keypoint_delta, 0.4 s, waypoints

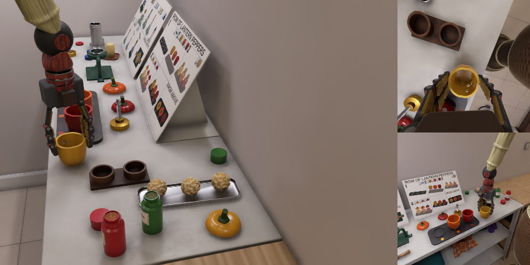R -308 571 867, 1 100 0, -81 0 -59, 73. Camera 630, 2 52 85, 100 -4 0

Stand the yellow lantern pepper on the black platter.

R497438514493499498503499501
